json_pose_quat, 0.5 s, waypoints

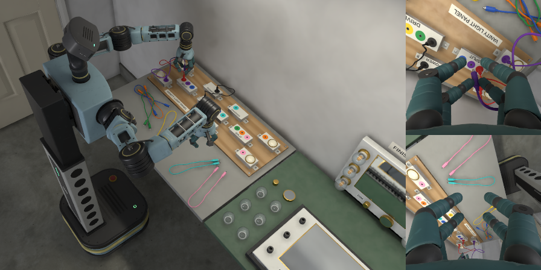R 310 -440 303, 5 13 -99, -92 40 0, 31, tips 19 -24 131, 19 24 131, -19 24 131, -19 -24 131. L 594 25 188, -3 -2 -100, -53 85 0, 20, tips 19 18 131, 19 -18 131, -19 -6 128, -19 16 131. Base. Camera -333 -1087 1500, 44 44 -79, 77 -64 7
{"right": {"position": [0.310, -0.440, 0.303], "rotation": [0.056, -0.546, 0.835, 0.038], "gripper": 0.031, "thumb": [0.019, -0.024, 0.131], "index": [0.019, 0.024, 0.131], "middle": [-0.019, 0.024, 0.131], "ring": [-0.019, -0.024, 0.131]}, "left": {"position": [0.594, 0.025, 0.188], "rotation": [0.019, 0.277, -0.961, 0.006], "gripper": 0.020, "thumb": [0.019, 0.018, 0.131], "index": [0.019, -0.018, 0.131], "middle": [-0.019, -0.006, 0.128], "ring": [-0.019, 0.016, 0.131]}, "base": [0.000, 0.000, 0.000]}

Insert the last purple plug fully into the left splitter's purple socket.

{"right": {"middle": [-0.019, 0.024, 0.130]}, "left": {"position": [0.624, 0.040, 0.120], "rotation": [-0.136, 0.191, -0.972, -0.026], "middle": [-0.019, 0.008, 0.120], "ring": [-0.019, -0.002, 0.124]}}
